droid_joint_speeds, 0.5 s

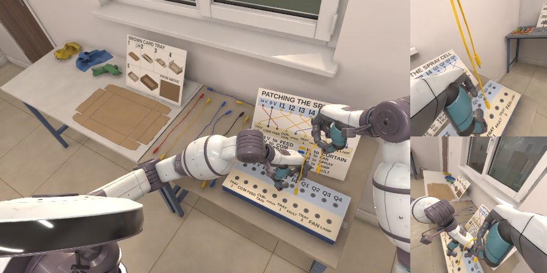R joints 87 49 -23 108 91 -97 11, 661 -242 439, -17 18 -97, 74 67 -1, 0, tips 23 51 134, 28 67 135, 8 54 85. L joints 76 12 -51 109 39 -86 43, 651 -198 197, -14 -24 -96, -87 50 0, 20, tips 24 -30 133, 25 -86 136, 9 -54 93. Torso joints 423. Base. Camera 165 -299 1084, 46 43 -78, 54 -83 -14

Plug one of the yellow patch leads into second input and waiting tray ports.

[0.00, 0.00, 0.00, 0.00, 0.00, 0.00, 0.00, 1.00, 0.000, 0.000, 0.000, 0.000, 0.000, 0.000, 0.000, 0.000, 0.000, 0.00, -0.01, -0.01, 0.01, -0.01, -0.01, 0.01, 0.86, 0.000, -0.006, 0.000, 0.000, 0.008, 0.000, 0.000, 0.000, 0.000, 0.000, 0.000, 0.000, 0.000]
